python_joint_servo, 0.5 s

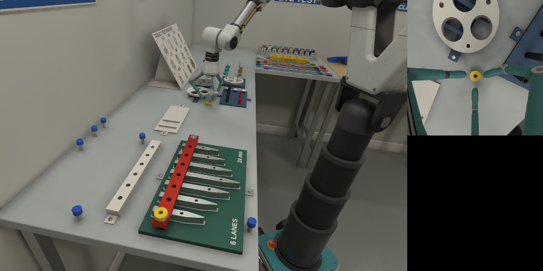R joints 60 103 -104 126 66 -52 -118, 251 -539 8, 0 0 -100, -85 52 0, 42, tips 0 -28 167, 24 13 168, -24 13 167. Torso joints 472. Base. Camera 618 403 473, -30 -79 -54, -95 31 7
arm.servo_j([1.049, 1.797, -1.819, 2.192, 1.155, -0.901, -2.061])
arm.gripper.move(0.042)
arm.move_thumb(0.000, -0.028, 0.167)
arm.move_index(0.024, 0.013, 0.168)
arm.move_middle(-0.024, 0.013, 0.167)
torso.move(0.472)
base.move(0.000, 0.000, 0.000)

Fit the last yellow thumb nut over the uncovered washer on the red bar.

arm.servo_j([1.018, 1.749, -1.857, 2.149, 1.107, -0.842, -2.021])
